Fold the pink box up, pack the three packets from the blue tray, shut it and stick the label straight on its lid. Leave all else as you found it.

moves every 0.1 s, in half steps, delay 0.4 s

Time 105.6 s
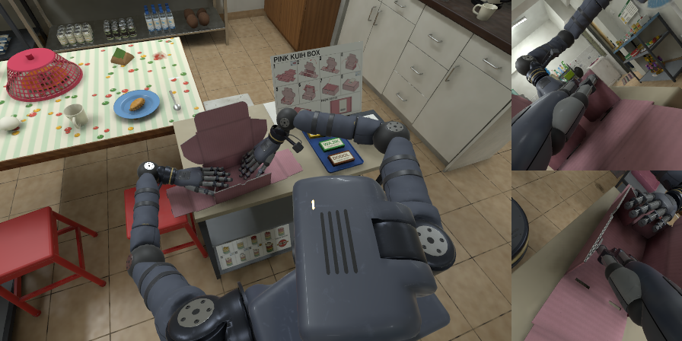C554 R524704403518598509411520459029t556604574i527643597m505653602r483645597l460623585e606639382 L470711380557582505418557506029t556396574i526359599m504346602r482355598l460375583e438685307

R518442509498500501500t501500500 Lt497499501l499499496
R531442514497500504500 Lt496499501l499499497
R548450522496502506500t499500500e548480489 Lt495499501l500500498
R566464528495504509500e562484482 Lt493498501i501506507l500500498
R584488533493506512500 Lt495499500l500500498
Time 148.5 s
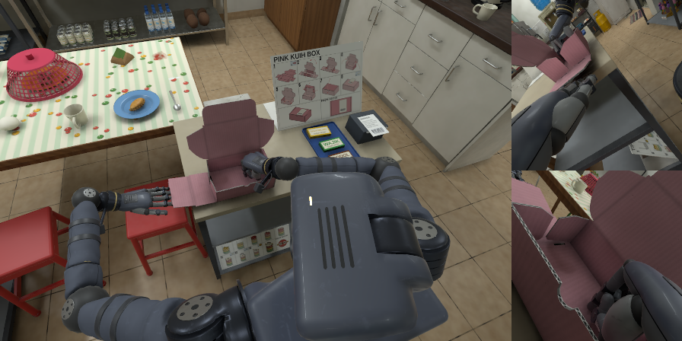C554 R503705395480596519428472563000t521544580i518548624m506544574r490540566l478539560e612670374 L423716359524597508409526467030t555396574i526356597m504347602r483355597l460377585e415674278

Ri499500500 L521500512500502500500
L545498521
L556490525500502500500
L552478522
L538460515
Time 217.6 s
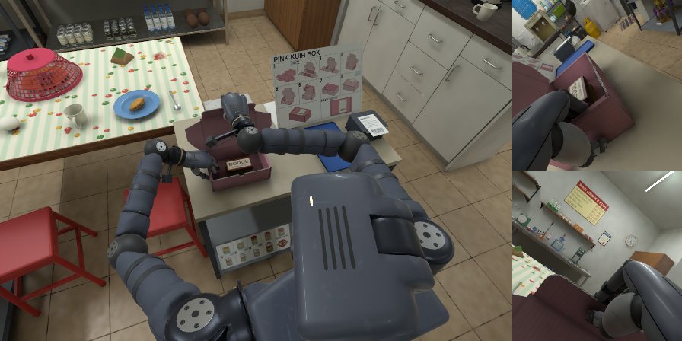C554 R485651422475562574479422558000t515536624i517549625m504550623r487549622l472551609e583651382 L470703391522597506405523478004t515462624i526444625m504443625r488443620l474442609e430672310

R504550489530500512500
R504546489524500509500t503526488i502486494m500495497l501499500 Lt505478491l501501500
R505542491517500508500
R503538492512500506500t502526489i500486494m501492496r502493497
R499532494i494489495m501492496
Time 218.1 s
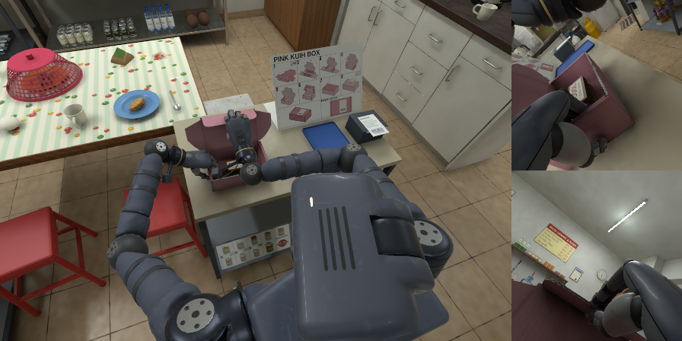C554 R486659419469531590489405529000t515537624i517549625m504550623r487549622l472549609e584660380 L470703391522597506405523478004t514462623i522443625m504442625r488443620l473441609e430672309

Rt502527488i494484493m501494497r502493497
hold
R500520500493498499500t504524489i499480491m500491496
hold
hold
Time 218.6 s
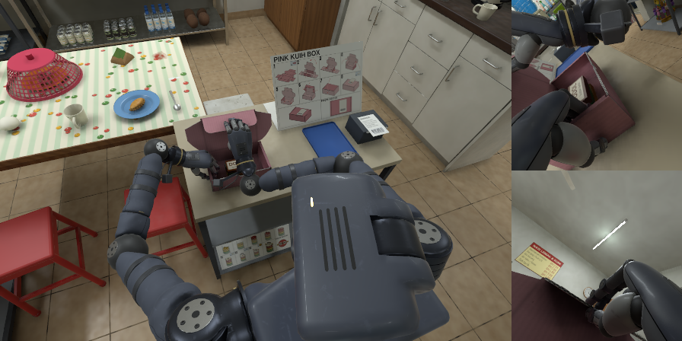C554 R487663417468515594495401514000t515538624i522553627m504554625r486553624l473548609e583666377 L470703391522597506405523478004t515462623i523443625m504442625r488443620l474441609e430672309

R498520501
Rt502525489i498482492 L499502503500500500500t505477490
hold
hold
hold
hold
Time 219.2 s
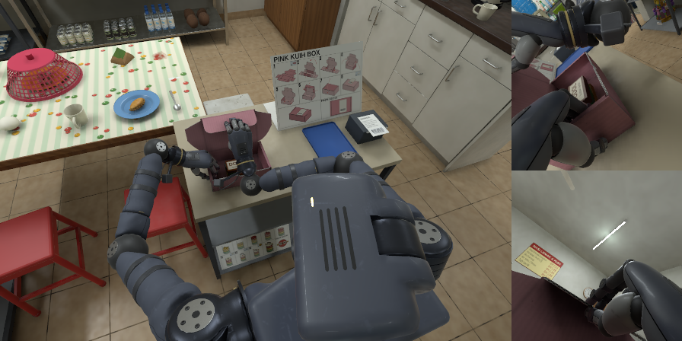C554 R487663417468515594495401514000t516539624i522553626m504554625r486553624l473548609e583666377 L470703391522597506405523478004t515462623i523443625m504442625r488443620l474441609e430673309

hold
Rt501524489 Lt506477490
hold
Rt500519492i499486494m501493496r501494497 Lt504483494i497516493m500501500r500504498
R497526499497498499500t500506498i500495498m500497499r500498499 Lt501494498i499506498r500501500
R497532499501498502500t500499500i500501500m500501500r500501500l500501500 Lt500501500i500499500m500499500r500499500l500499500
R497532499501498502500t500498500i499501500m500502500r500502500l500502500 Lt500502500i501498500m500498500r500498500l500497500
R498526501501500502500t500497500i499501499m500501499r501501499l500504500 Lt500503500i500497500m500496500r500496500l500497500
Rt500497499i499501499m500501498r501502499l499505500 Lt500504500i500496500m500495500r500496500l500495500
R499502503t500489500i499510498m500509499r502511498l499520501 Lt500512500i500489499m500490499r500489501l500491500
R500478504489500496500t500489500i500517498m501511498r501514498l499518500 Lt500510501i499490500m500492500r500491501
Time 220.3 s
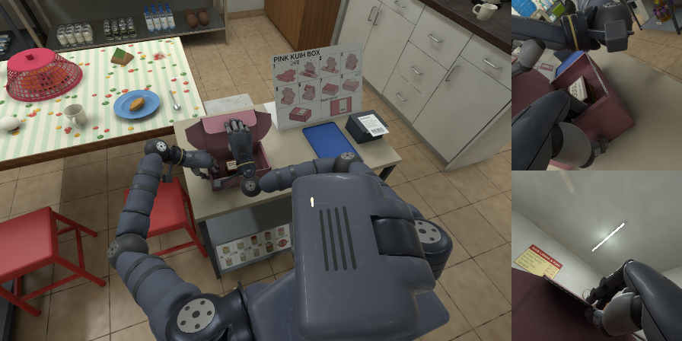C554 R487666417468512594496401511007t516537624i522558627m503559627r485556625l473549609e583668376 L470703391522597506405523478007t515463624i523441626m504442626r488442621l474441609e430672309

R499456503481500493500i500514497m501512499r502512497l500514500 Li498493500l499493500
R504446489479500492500t499496500i500506498m501508499r501507498l501507499e513468514 Li498498500
R512448474477500493500i500498500m500503500r500501499e515468513 L499496498t500501500
R525448450477500493500i500495502m500498501r499498501e521470512 L497478495l499499500
R538454431477498493500i500496501m500496501 L493456490r499499500
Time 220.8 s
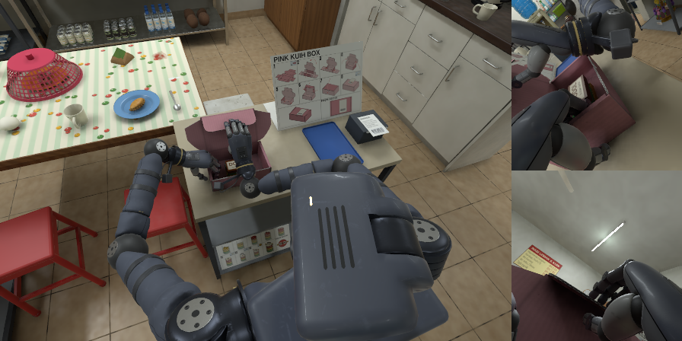C554 R487665417468516593495401515029t516526624i521571625m504569625r487569622l472568610e583667377 L469703391522597506405523478029t515474624i523430625m504431625r488431621l474431609e430673309

R555476423482492495500 L492440488
R569498430487490500500i500499500m500498500e562506500 L491434491499498498500
R577512457478488515500e579512494 L484440494493490490500
R579518485466488527500e592518485 L479448497489478481500
R575520504463490533500e598520478 L476466500485468474500
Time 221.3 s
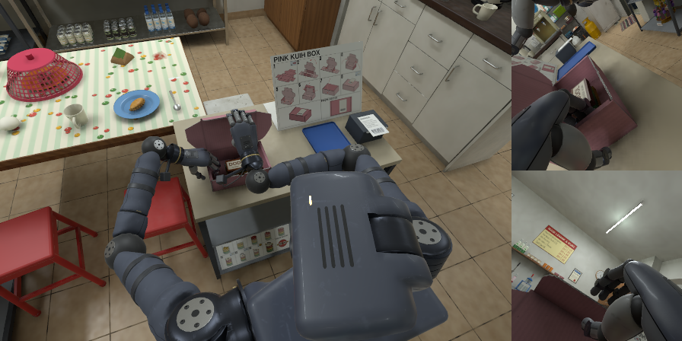C554 R493652405468538587488407535033t515523624i521570625m504571625r487571622l473572609e591661380 L468697390522597506405523477031t515476624i521430625m504431625r488430622l473428609e428670309

R571518515462490536500e601514470 L475480503483462468500
R568520519460490537500e605506464 L474490506479460466500
R568520519460490537500e604496458 L474490506479460466500
R564520523460492537500e603486456 L477490502482460466500
R560520529459492535500e596482450 L476490500482460466500
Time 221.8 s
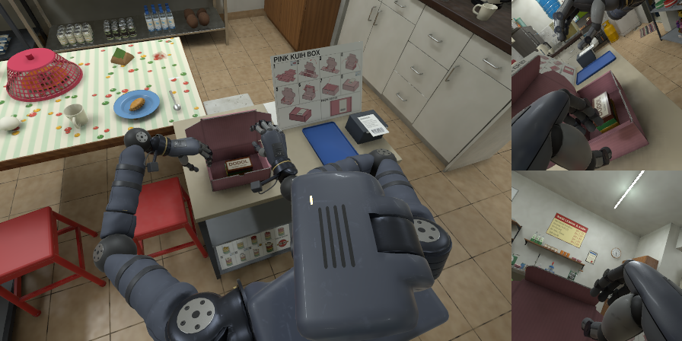C554 R513657397450550571500419558032t515523624i521570626m504570625r487571622l473572609e616665375 L464683389537593503416534458031t515476624i521430625m504431625r487429622l473428609e424669304

R554522534459490535500e584478447 L475490503482460466500
R548522541460490537500e574474450 L477490502482460466500
R542522551460490537500 L477492502480460467500
R536524558459490535500 L477492502479460466500
R532524562461490534500 L478490501481460465500
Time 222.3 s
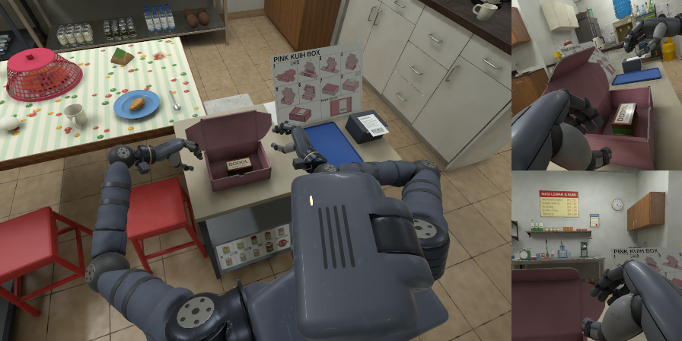C554 R528662402429552547515446583032t515523624i521570626m504570625r487570622l473572609e638662365 L459680390561579505448545427031t515476624i521430625m504431625r487429622l473428609e421673296

R524522566463488533500 L478490499482460466500
R507520572465480530500 L478490499482460466500e482490449
R489516576474474524500 L480492500483460468500
R477508564484476514500 L481494502482464471500
R470502545495480504500 L483494501484468470500
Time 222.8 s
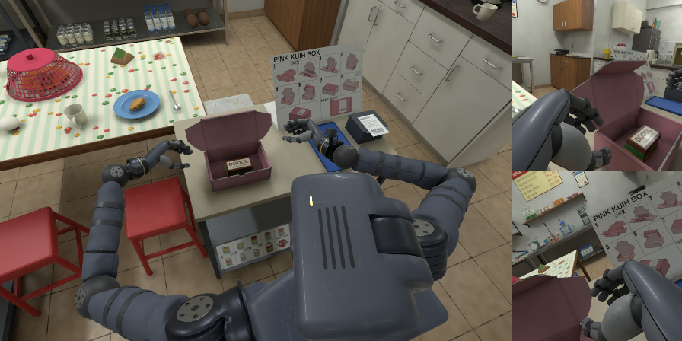C554 R539668417409536519517492598032t515523624i521570626m504570625r487570622l473572609e653656354 L452676391580556522499538407031t515476624i521430625m504431625r487429622l473428609e417677280

R479496530500486500500 L485490501485468472500
R492496515 L486492502485470474500
R500498504 L485490505485470474500e477442489
R502502499500500500500 L487492524483478473500e484454514
L488490550485488472500
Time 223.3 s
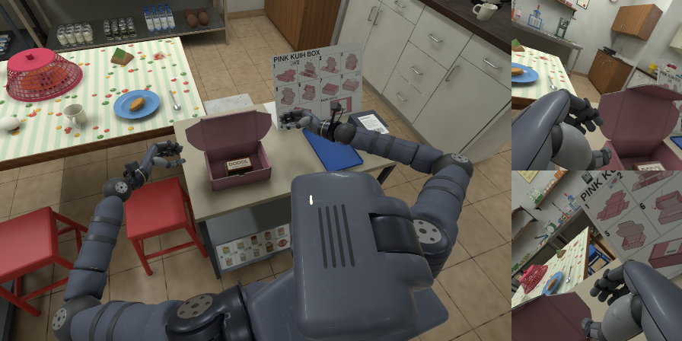C554 R535671433403523494497511599032t515523624i521570626m504570625r487570622l473572609e645643365 L447673392582537543540517410031t515476624i521430625m504431625r487429622l473428609e412670270

L492496563488500479500
L497498559493512490500
L502498537498514496500
hold
L500500500
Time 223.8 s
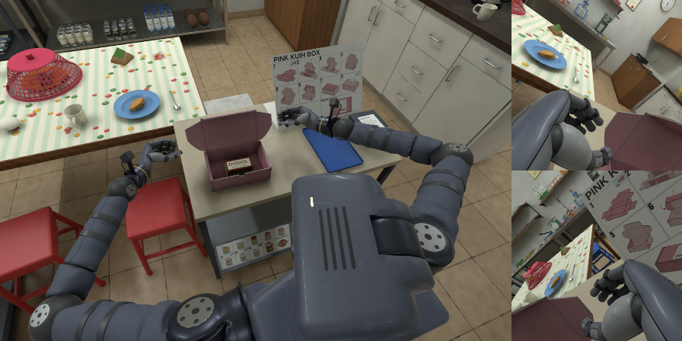C554 R535670434403523493495510599032t515523624i521570626m504570625r487570622l473572609e644642365 L444670398580526554557494418031t515476624i521430625m504431625r487429622l473428609e410662273

hold
hold
hold
R487502501495500498500t500504500i500494500m500495500r500494500l500495500 L510500506495500498500t500495500i500504500m500505500r500505500l500505500
R477502502489500496500 L518500514490500498500
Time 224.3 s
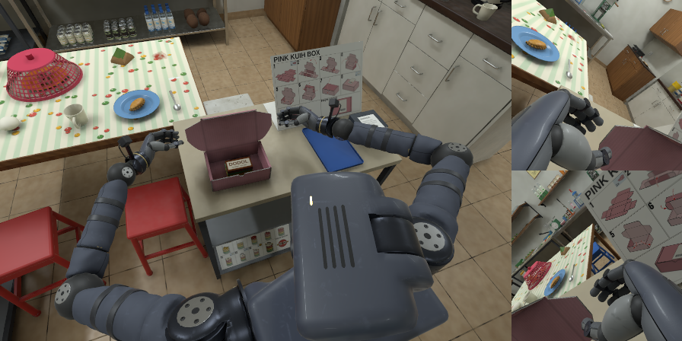C554 R535670434403523493495510599032t515523624i521570626m504570625r487570622l473572609e644642365 L444670406585523548551489415031t515476624i521430625m504431625r487429622l473428609e413667283

R470502503487500495500i500494500m500495500r500494500l500495500 L520502519488500497500t500495500i500504500m500505500r500505500l500505500
R471502505487500495500t500503500i500494500m500495500r500494500l500495500 L520504519487500495500t500496500i500504500m500505500r500505500l500506500
R473502504488500497500t500503500i500494500m500495500r500494500 L524502518487500495500t500496500i500504500m500505500r500505500l500506500
R472502502488500497500t500503500i500494500m500495500r500494500l500495500 L523500516488500497500t500496500i500505500m500506500r500505500l500506500
R472502502487500495500t500504500i500499499m500495500r500494500l500496500 L518500516488500497500t500496500i500505500m500506500r500505500l500506500e502480523
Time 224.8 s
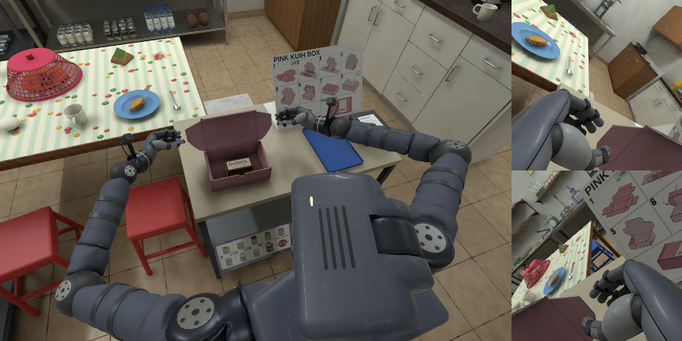C554 R531670434403524492495516599024t515526624i521565626m504566625r487565622l473568609e641638368 L446670408585524547551485415023t515472624i521433625m504435625r487434622l473432610e414665286

R478500504489500496500t500504500m500495500r500494500l500496500 L516502515488498497500t500496500i500505500m500506500r500505500l500506500
R487500501t500504500i500502500m500495500r500494499l500496500 Lt500496500i500505500m500506500r500505500l500506500
R497500499499500498500t500504500m500495500r501495499l499496500 L503500501t500495500i500505500m500506500r500505500l500505500
Rt500504500i500501500m500495500l499496500 L502498499t500495500i500505500r500505500
R499500498t500504500m500496500l500495500 Lt500500499i500505500m500501499r500504500
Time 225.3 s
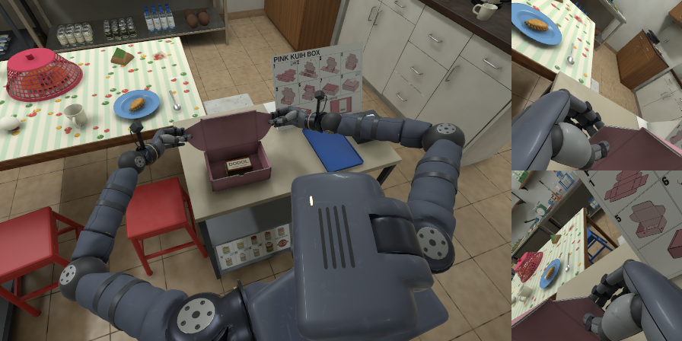C554 R524671435404526488496528596013t515531624i521558625m504559625r487557622l473562609e631627373 L452671413586526544550472418010t515466624i521440625m504443626r487441622l472441610e415661293

R495502494499504498500t500505499i500497499m500499499r500499500 L501498497501496502500t500497499i500502500m500503499r501501499l500504500
R499500494498510496500t502518493i500489497m500496497r500498499 L503498496499490503500t502484494i499506497m500506497r501503499
R505498496500514496500t504529486i499483494m500493495r501495498 L505498496497488504500t504471488i499512494m500509496r501504498
R504498494504520494500t504531484i499484493m500491495r501493497 L506498493496480506500t505464481i499517491m501511493
R502496490503528492500m501489494r501493497l500498500 L506496488497470508500t505466482m501512493r501505498
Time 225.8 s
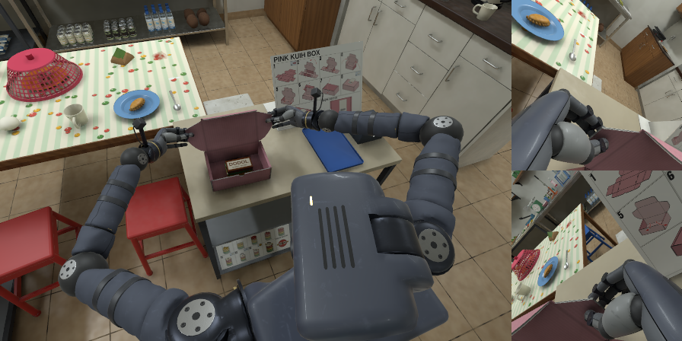C554 R523671435404527488496529596006t515535624i521560625m504552626r488552622l472556609e631626373 L452671414586527544551471419001t515463625i521446626m504447626r487446622l473446610e415661293

R502492486502536490500i499486494 L508494485498464510500i499518491l500501499
R502490481504540489500 L509492482496462511500
R499490478506542488500 L510492484497458512500t505468483i501519491l500501500
R494492478505542487500i501485493m500489495e458520520 L513492485497458512500t504468483
R492492477503540488500e444532522 L517492485496458511500
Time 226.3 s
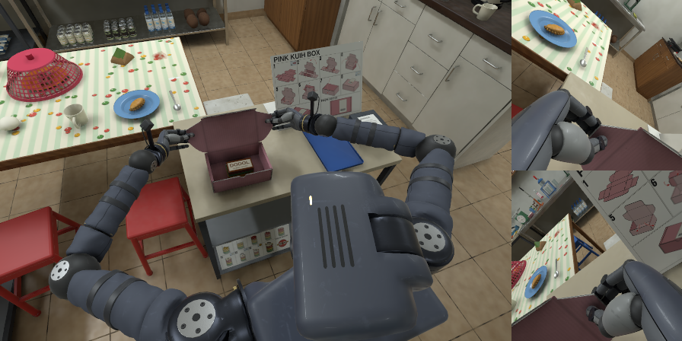C554 R522672433406533504513528595000t516540623i521553623m503552625r488551622l473553609e635642372 L454671413576532556564472429000t515459624i518447625m505448626r488448621l473450610e413657290

R490494474502538490500e440532522 L522492485496462511500
R488496475503532492500e441528519 L523492487498468510500
R489496481501524493500e447524514 L520494491498476505500
R490498487500514496500t503528486 L515498495499486503500
R493500494499506498500
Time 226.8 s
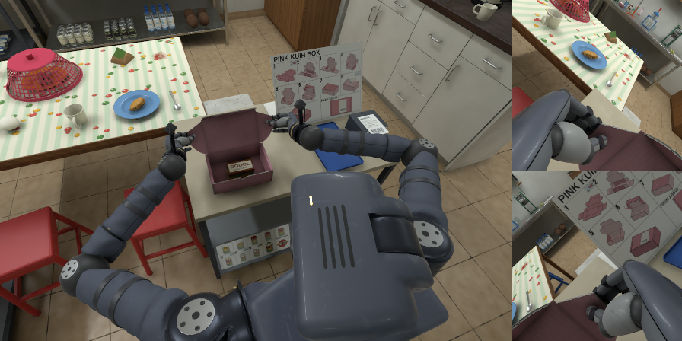C554 R522669429420542542554519582000t515540623i521553624m503552625r487552622l473552609e624651376 L456669408543542580590480462000t515459624i521447625m503448626r488448622l473451609e417662296

R496502497
L503500501499500498500
hold
L503500501
hold
